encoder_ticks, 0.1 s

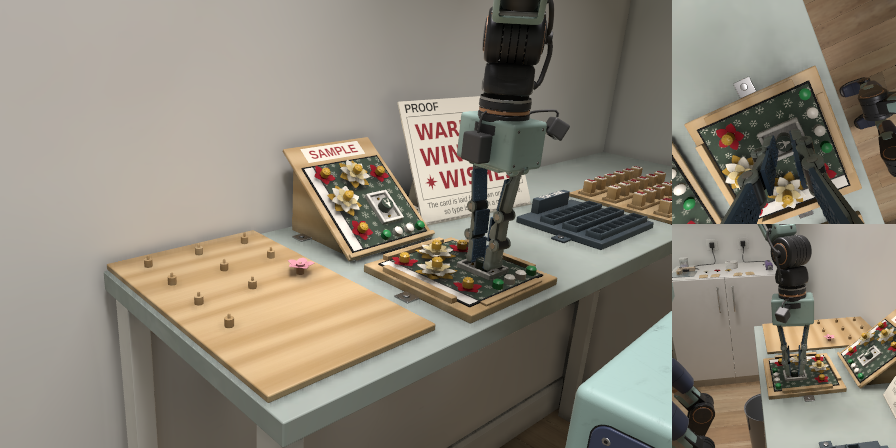R joints 20 45 -23 102 27 38 44, 429 -301 44, 1 0 -100, -98 22 -1, 19. Torso joints 372. Base. Camera 1 422 363, 66 -67 -34, -70 -71 4
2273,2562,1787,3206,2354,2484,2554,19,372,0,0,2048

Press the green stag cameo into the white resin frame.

2273,2558,1787,3211,2354,2481,2553,29,371,0,0,2048
